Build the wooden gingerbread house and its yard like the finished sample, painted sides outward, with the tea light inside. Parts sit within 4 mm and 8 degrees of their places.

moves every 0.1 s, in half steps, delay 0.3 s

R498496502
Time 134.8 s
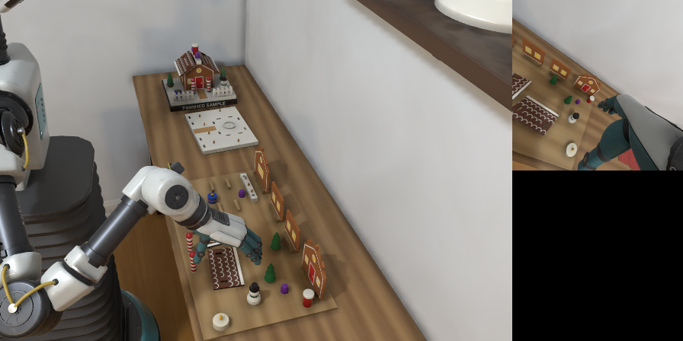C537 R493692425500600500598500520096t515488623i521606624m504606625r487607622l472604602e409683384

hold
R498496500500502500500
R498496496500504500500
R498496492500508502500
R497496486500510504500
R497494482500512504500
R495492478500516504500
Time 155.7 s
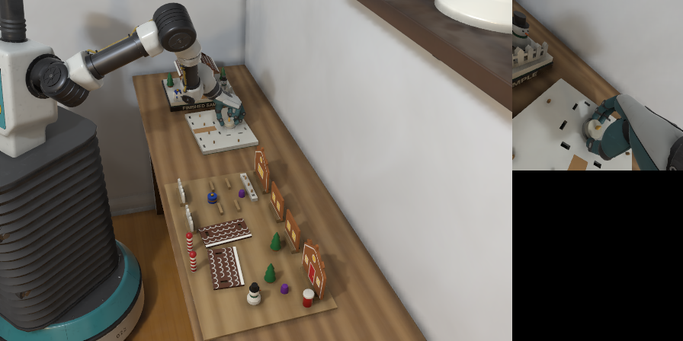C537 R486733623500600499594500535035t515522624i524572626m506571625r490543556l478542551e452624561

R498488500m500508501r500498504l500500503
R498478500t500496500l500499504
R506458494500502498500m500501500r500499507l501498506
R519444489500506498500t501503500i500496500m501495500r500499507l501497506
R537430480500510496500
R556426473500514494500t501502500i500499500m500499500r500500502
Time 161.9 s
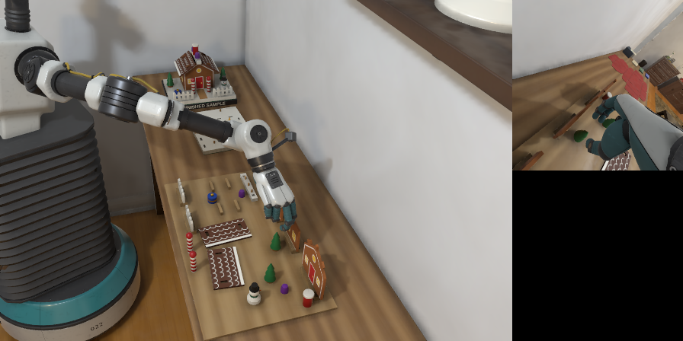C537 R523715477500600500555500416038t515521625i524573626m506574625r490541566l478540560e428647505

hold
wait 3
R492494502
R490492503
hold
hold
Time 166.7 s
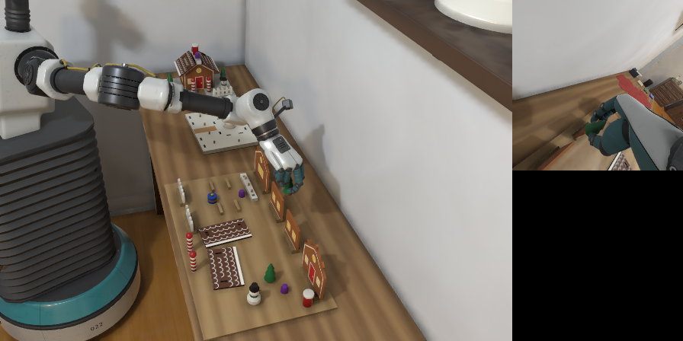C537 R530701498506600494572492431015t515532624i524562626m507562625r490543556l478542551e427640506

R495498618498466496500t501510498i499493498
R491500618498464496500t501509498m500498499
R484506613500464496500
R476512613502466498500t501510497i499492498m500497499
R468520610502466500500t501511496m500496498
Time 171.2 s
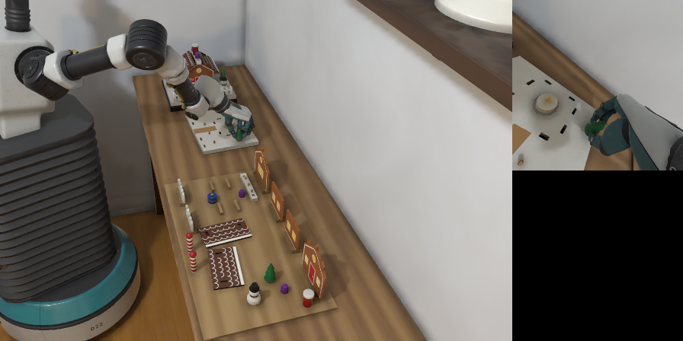C537 R495730598504600502594496535015t515532624i524562625m506561624r490543556l478542551e438627538

R498500500
R498496500t502509498i498493498
Rm501498499
Rt502510497
hold
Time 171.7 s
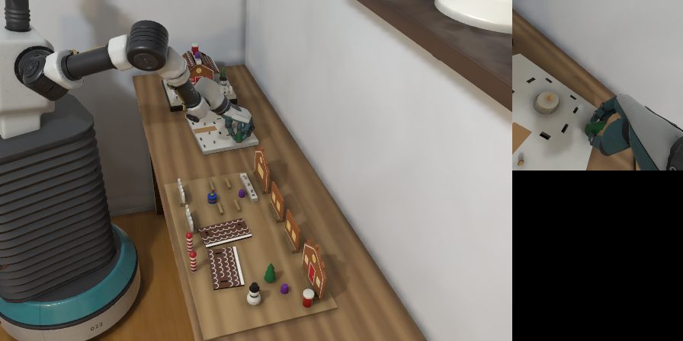C537 R495731598504600502594496535015t515532624i524562625m506561624r490543556l478542551e438628539

hold
hold
Rt501506499i499495499m500498500
Rt500501500i500499500m500499500
Rt500499500i500501500m500502500
Rt500497500i500504500m500504500
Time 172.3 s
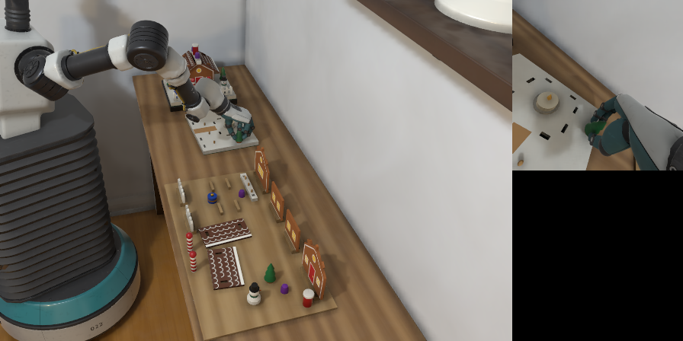C537 R495731598504600502594496535015t515532624i524562625m507562624r490543556l478542551e438628539

Rt500496500i500504500m500505500
Rt500497500m500503500
Ri500503500r500498502l500499501
Rm500501501r500497504l500499503
R496494500t500496500i500504500m500505501r500497504l501497504
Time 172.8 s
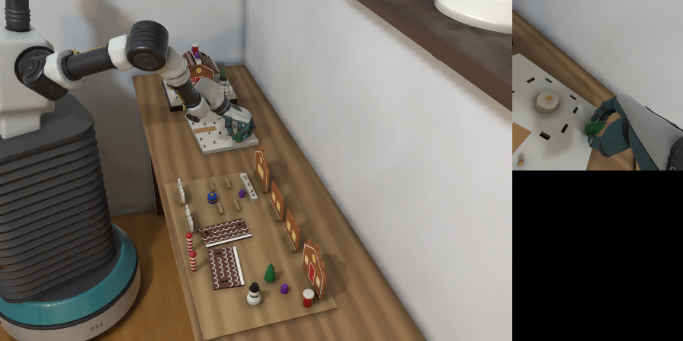C537 R495732598504600502594496535022t515528624i524565626m507565625r490543556l478542551e438628539

R496488500r500499506l501499505
R498476500
R498458502t500498500i500501500r500501503l500500502
R494444502498498500500r500500502l500500502
R486434503498496500500r500500502
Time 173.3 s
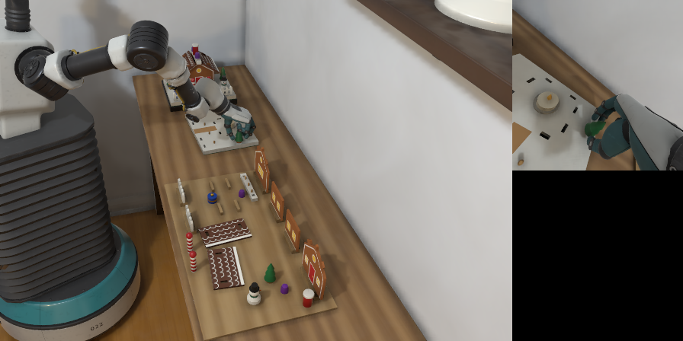C537 R495731598504600502594496535031t515524624i524570626m507570625r490540561l479539555e438628538

R473436509498492502500t500505501i500495500m500495500l500500502
R455448516500484502500
R441464521498480502500t500502500i500498500m500498500
R431482522498476502500t500502500i500498500m500498500
R433490522498478504500
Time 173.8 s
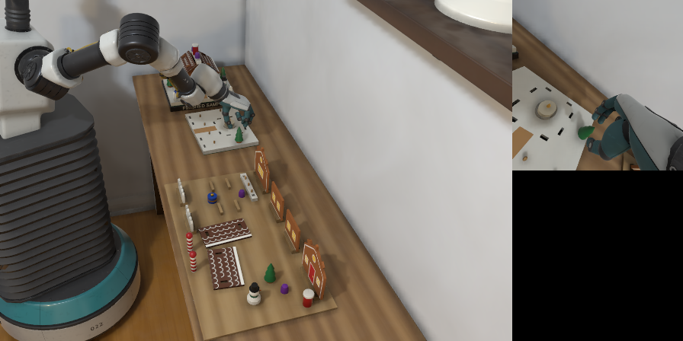C537 R493719599503600502593496537032t515523624i524570626m507570626r490540566l479539559e434621534

R447496517500482504500
R467496512500488502500
R484498507
hold
hold
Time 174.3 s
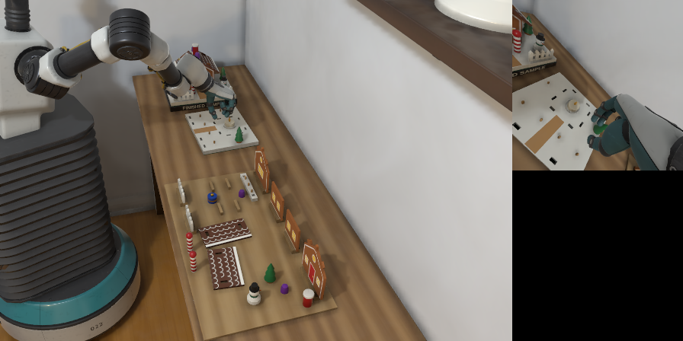C537 R478714604501600501585499553023t515528625i524565626m507566626r490540566l478539559e430617530

hold
B499499498
B494495488
B485489472
B476483455
B469479442
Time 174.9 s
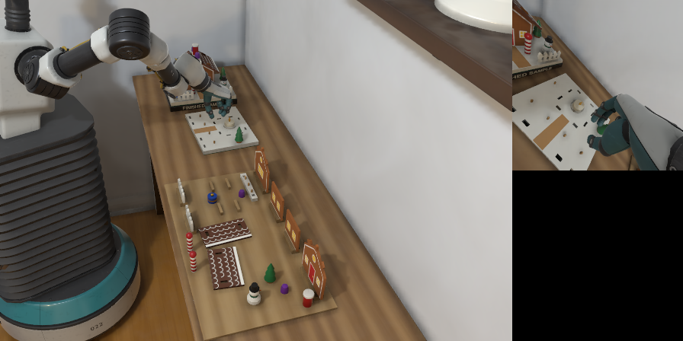C537 R477714604500600501584499555023t515528625i524565626m507566626r490540566l478539559e429617527

R494494494 B465476435
B462475431
B464476434
B469479442
B477484455
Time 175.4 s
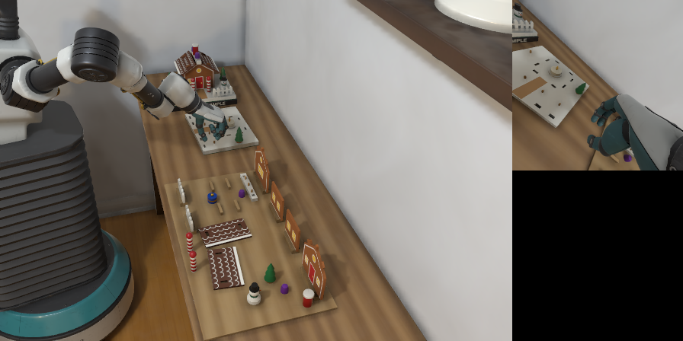C537 R473714564501600501591499540023t515528625i524565626m507566626r490540566l478539560e414618497

B485489471
B494495488
hold
hold
hold
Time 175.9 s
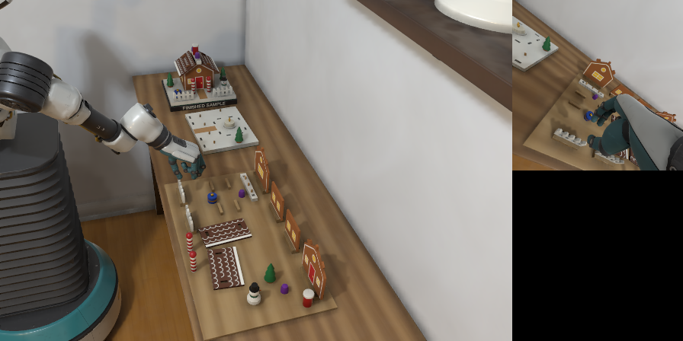C537 R460714519501600501597499523023t515528625i524565626m507566626r490540566l478539560e391617466

hold
hold
hold
hold
R498498504
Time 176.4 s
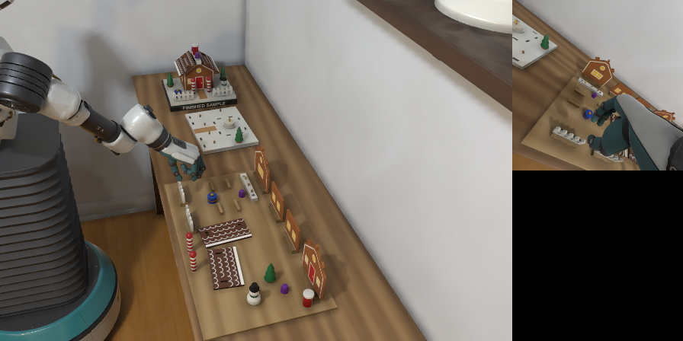C537 R461714519501600500597499522023t515528625i524565626m507566626r490540566l478539560e391618465

R492500508500498500500
R485502515500494500500
R479508521500492500500
R479512525498490502500
R481514523498492502500
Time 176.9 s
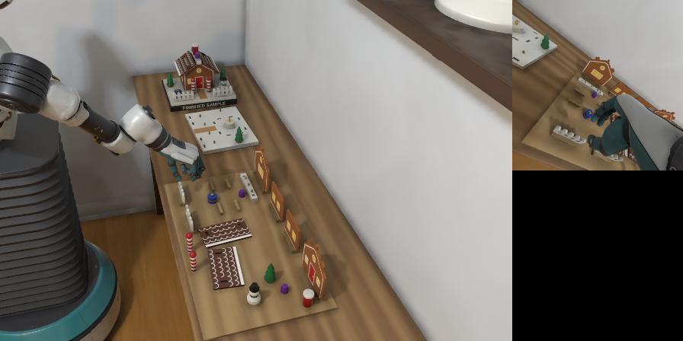C537 R460715519501600501597499523023t515528625i524565626m507566626r490540566l478539560e391618466

R485514517500492500500
R489510509
R496506504
R498500502
hold
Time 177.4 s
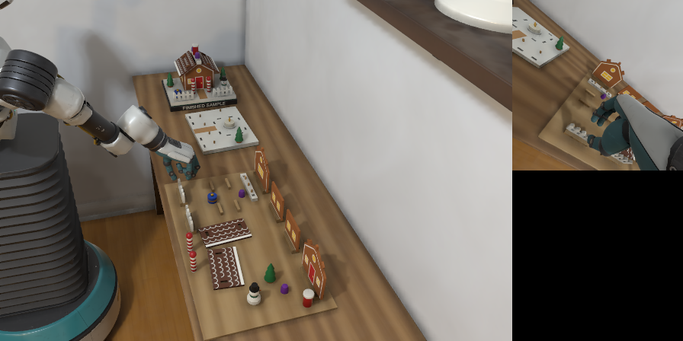C537 R456718524500600500596500530023t515528625i524565626m507566626r490540566l478539560e393618468

hold
R498502500
R498508500
R498520500
R500530502t500505500i500495500m500495500
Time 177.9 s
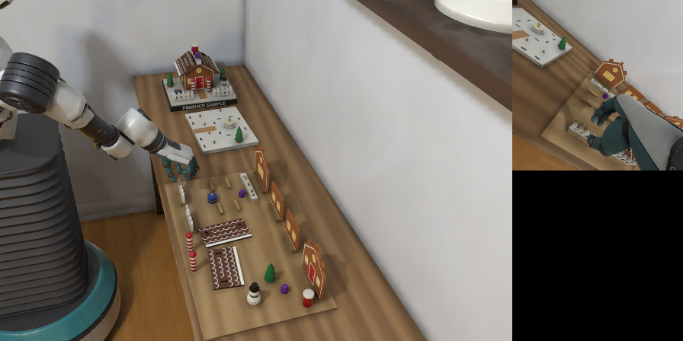C537 R455719525500600500595500530023t515528625i524565626m507566626r490540566l478539560e394619468

R500534502t500506498i499496499m500497499
R498532502t500504500i500497500m500496500
R496522500t500501500i500499500
R496512500m500499500
hold
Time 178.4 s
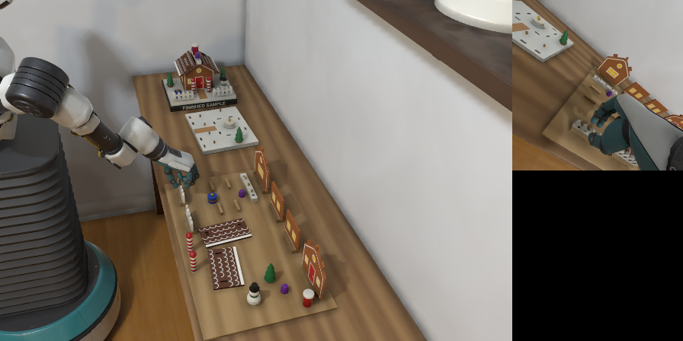C537 R456726525500600500595500530014t515533624i524561625m507562625r490540566l478539560e397622469

R498498502
hold
Rt500505500i500494500m500495500
hold
Rt500505500i500494500m500495500
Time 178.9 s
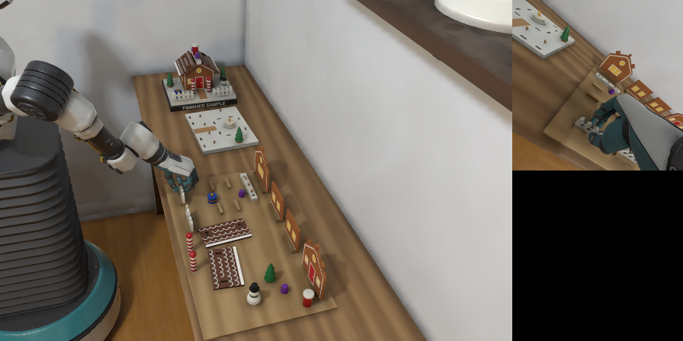C537 R456729525500600500595500530013t515533625i524561626m507561625r490540566l478539560e399624470

Rt500505500i500494500m500495500
Rt500501500i500498500m500495500
Rt500504498i499497498m499499499
Rt501511496i498495497m499498497r500500498l501500499
Rt502516494i498493497m499496497r500500497l501500497
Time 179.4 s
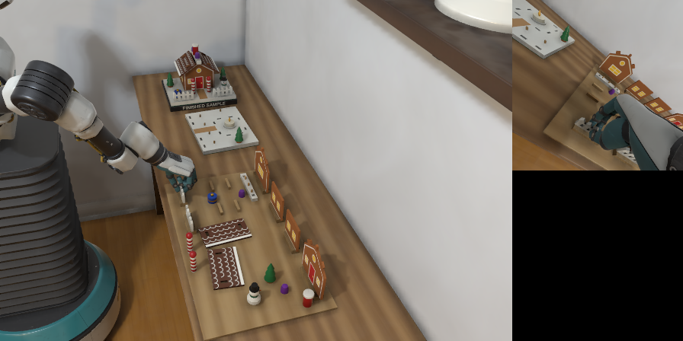C537 R456729525500600500595500530003t515537625i525555627m507555626r490540566l478539560e399624470

Rt502516494i498492497m500494497r500500497
Rt501514495r500500497l501500497
Rr500500497
Rr500500497l500500498
Rr500500497l500500498
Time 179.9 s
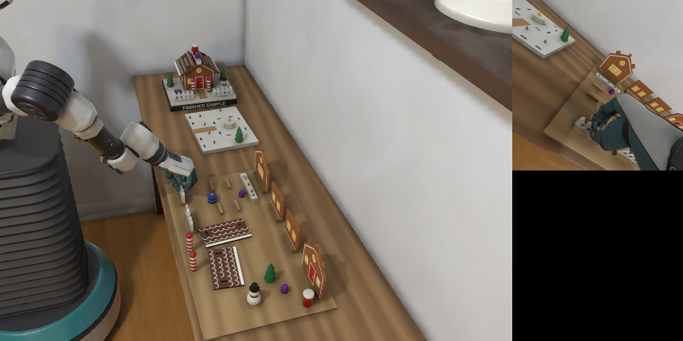C537 R456729525500600500595500530001t515539624i524554626m506555625r490540563l479539557e399624470

hold
R498490502r500501498l500501498
R498484500
R500468498498502500500
R504454496r499501498l500501499
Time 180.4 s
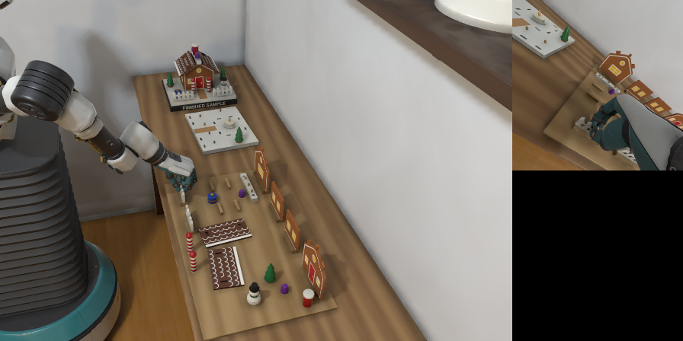C537 R456729525500600500595500530001t515539624i524554626m507555625r491540559l479539554e399624470

R508444492500504500500
R513446489500506500500
R513456487500508500500r500502499l500501499
R513470491500508500500
R506484494t501509497i499495498m499496498
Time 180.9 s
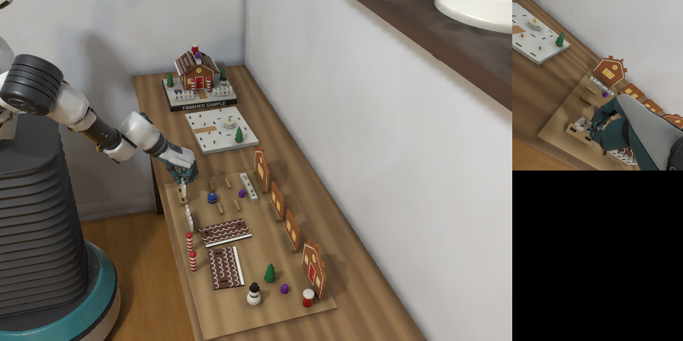C537 R457720523500600500596500528001t515539624i524554625m507555625r490541556l478541552e395620468

R502492498
hold
hold
B501503502
B504513507
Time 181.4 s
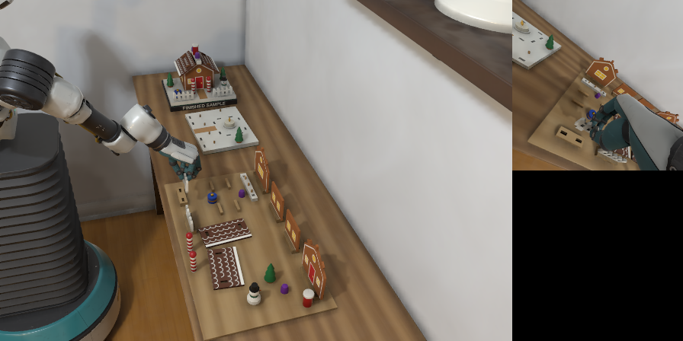C537 R459716521500600500597500524001t515538624i524554625m506555625r490543556l478542551e392617468

B509526514
B513539521
B516550526
B518556530
B519559532
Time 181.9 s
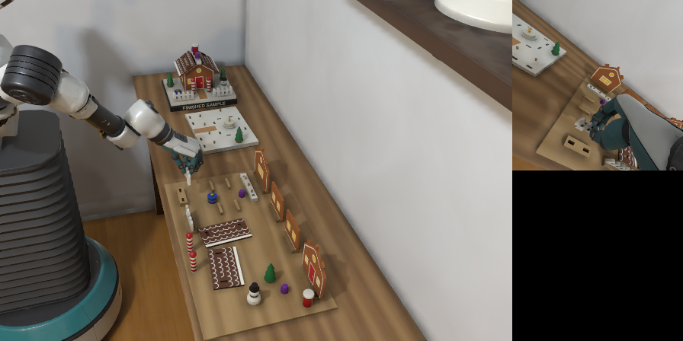C537 R460716532500600501596500527001t515538624i524554625m506555625r490543556l478542551e394616475

B518557531
B516552528
B513544524
B510533518
B506519511
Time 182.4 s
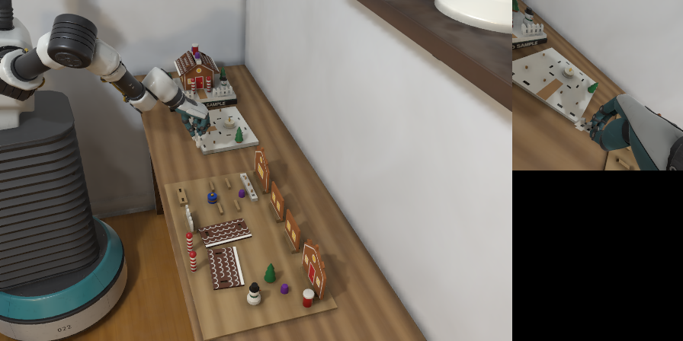C537 R461716581500600500593500537001t515538624i524554625m506555625r490543556l478542551e401616515

hold
hold
hold
hold
hold
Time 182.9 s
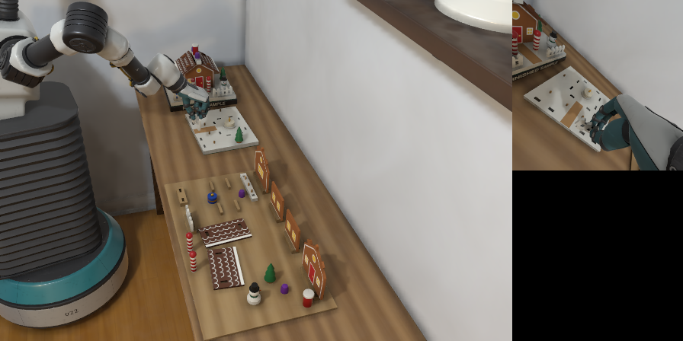C537 R459716601500600500591500541001t515538624i524554625m506555625r490543556l478542551e403617535

hold
hold
hold
R502502496500502500500
R506510492500504500500
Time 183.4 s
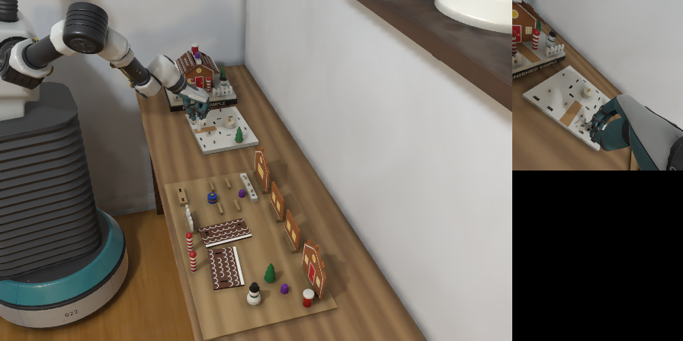C537 R460716600500600500591500541001t515538624i524554625m506555625r490543556l478542551e403617535

R515522487502508498500
R519530483502510498500
R519534481502510498500
R515532485502508500500
R509524490
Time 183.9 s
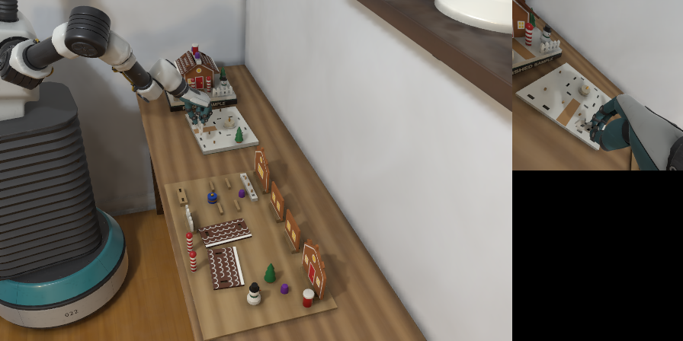C537 R462719598500600501592499538001t515538624i524554625m506555625r490543556l478542551e404619535

R502514496
R498508500
R498504502500500498500
hold
Rt500509497m500495498
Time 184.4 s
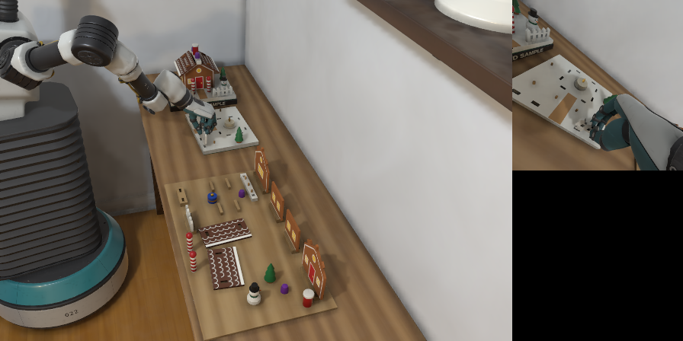C537 R465726595500600502594499534001t515538624i524554625m506555625r490543556l478542551e408624535

hold
hold
hold
hold
hold
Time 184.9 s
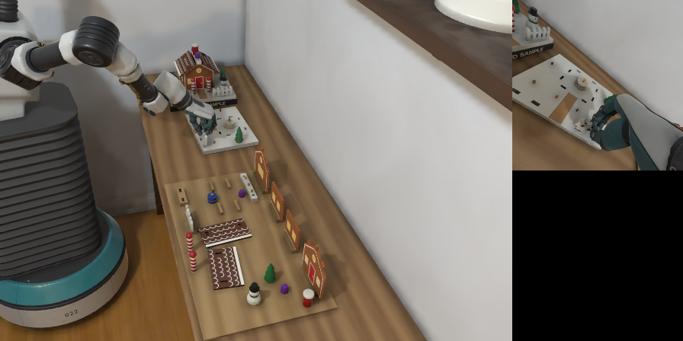C537 R465727595501600502594499534001t515538624i524554625m507555625r490543556l478542551e408625535

R498496500500502500500
R498498500498504500500
hold
R496498502
R496498502500502500500
R498500502
R498502502
R498502500
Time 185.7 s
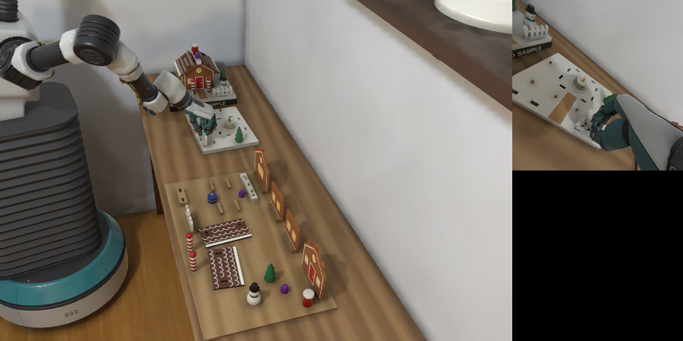C537 R465727595501600501595499532001t515538624i524554625m507555625r490543556l478542551e408624536

R498502500
R498502500
R498504502
R498506502
R496508500
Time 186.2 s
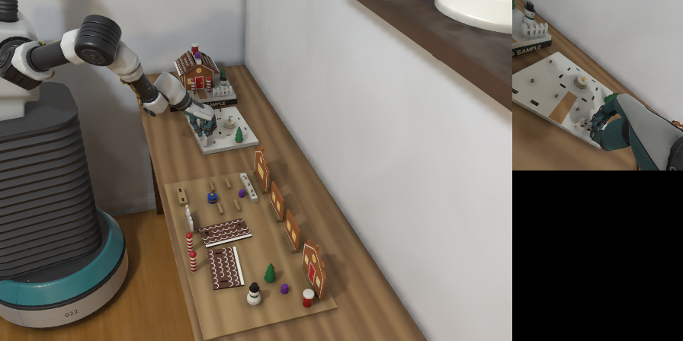C537 R465728595501600501595499531001t515538624i524554625m507555625r490543556l478542551e409625537

R496508500
R498504500
hold
R498498500
hold
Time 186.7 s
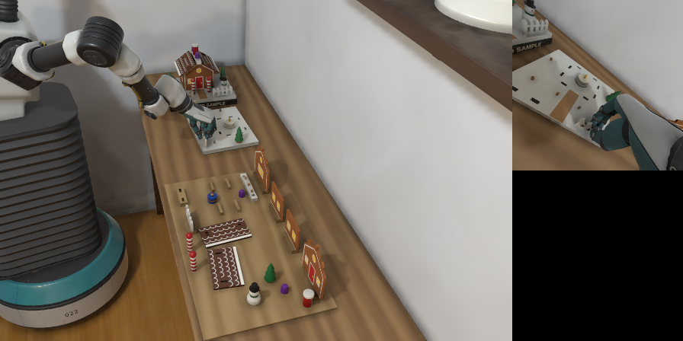C537 R465731595501600501595499531001t515538624i524554625m507555625r490543556l478542551e410626538

hold
Rt500505499i500498500m500497499
Rt499500500i500499500m500499500
Rt500498500i500502500m500502500
Rt500496500i500505500m500505500
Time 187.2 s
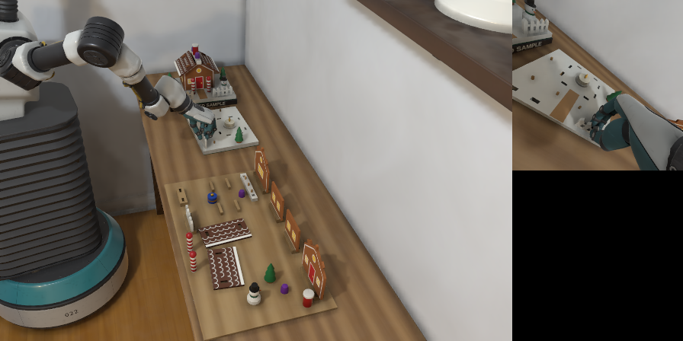C537 R465731595501600501595499531001t515538624i524554625m507555625r490543556l478542551e410626538

Rt500495500i500507500m500506500r500499502l500499501
Rt500497500r500497503l501497503
Rr500499505l500499504
Rt501500500r500499504l500499503
R498492502t501497500i500503500m500503500l500501504
